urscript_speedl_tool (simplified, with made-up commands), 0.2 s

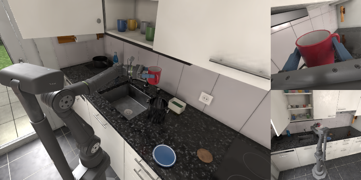R 129 368 732, 97 -4 -23, -23 0 -97, 78. Camera 788, 3 56 83, 100 -5 0

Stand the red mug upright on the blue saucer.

speedl(in_tool([-0.175, 0.120, 0.097, -0.25, -0.04, -0.02]), a=5)
rq_move(96)
